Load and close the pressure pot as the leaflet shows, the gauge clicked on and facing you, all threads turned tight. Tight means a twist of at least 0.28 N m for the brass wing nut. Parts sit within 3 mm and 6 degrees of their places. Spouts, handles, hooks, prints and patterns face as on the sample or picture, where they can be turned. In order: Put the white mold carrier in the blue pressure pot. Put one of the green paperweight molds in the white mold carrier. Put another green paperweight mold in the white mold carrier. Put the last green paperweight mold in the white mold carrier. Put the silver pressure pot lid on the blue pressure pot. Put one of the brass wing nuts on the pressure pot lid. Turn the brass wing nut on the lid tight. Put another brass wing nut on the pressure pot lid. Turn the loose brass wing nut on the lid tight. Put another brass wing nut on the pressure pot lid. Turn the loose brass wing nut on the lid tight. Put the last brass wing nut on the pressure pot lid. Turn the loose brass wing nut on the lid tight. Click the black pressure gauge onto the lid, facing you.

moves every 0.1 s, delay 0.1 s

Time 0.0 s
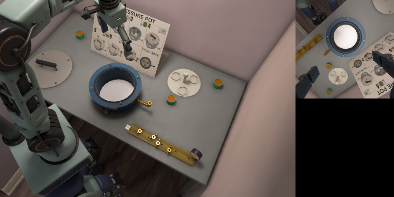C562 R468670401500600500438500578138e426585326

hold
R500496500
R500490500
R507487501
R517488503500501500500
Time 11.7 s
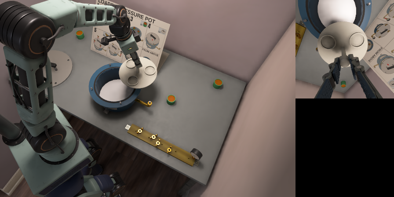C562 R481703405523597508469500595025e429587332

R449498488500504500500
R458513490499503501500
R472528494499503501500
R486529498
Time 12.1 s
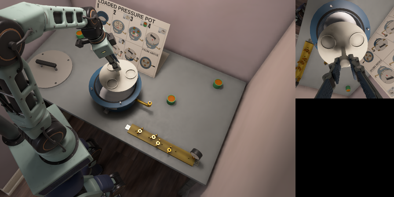C562 R461706400524597506474500597025e423585330

R495520499
R499509499500500501500
hold
hold
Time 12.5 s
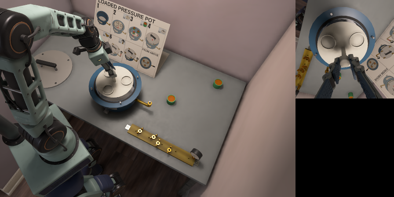C562 R459714399524597506475500597025e425586333

hold
R500505500
R500510500
R500516500
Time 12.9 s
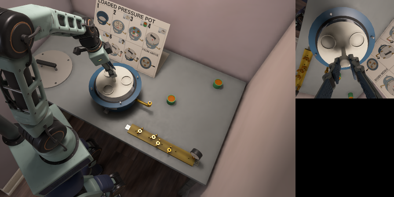C562 R459715399523597506475500597025e427587334

R500521500
R499531500
R499538500e518512528
R499540500
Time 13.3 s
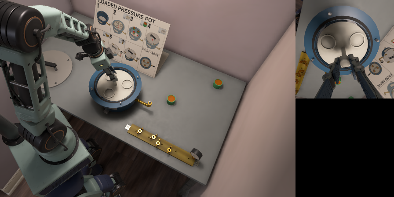C562 R459726400524597506475500597025e432590344

R500538499
R500530499
R500520500
R499512500
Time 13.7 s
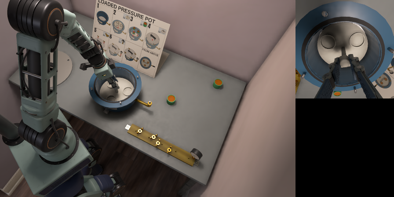C562 R459741399523597506475500597025e435596355

R499509500
R500505500
hold
hold
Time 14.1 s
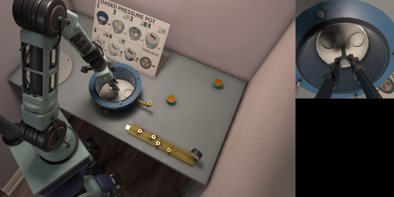C562 R458744400524597506475500597025e435597358

R501501499500500500519
hold
hold
hold
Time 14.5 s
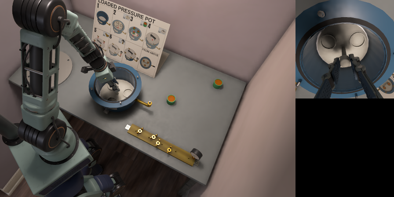C562 R459745399523597506475500597038e435597358

hold
hold
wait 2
R500493500
R500484500
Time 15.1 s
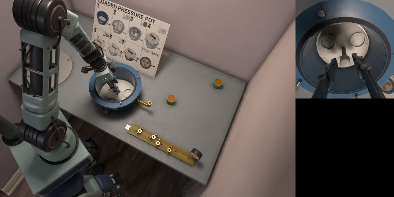C562 R459744399524597506475500597044e435597357

R503471500
R508460501500500499500
R521458503500499499500
R534465503500498498500
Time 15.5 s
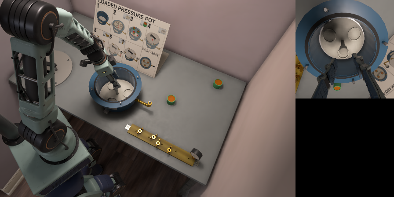C562 R463728400525597507475500597044e434590344

R546480504500498498500
R553494505500498498500
R555505505500499498500
R554509505501499497500
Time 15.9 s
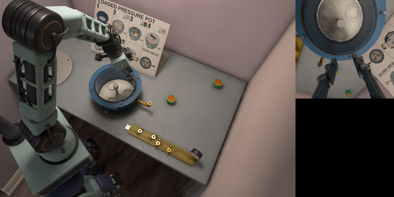C562 R484724402527596507472501596044e441592343

R555510504501498497500
R555510504501498497500e532515506
R555510505501498497500
R555510505502499497520
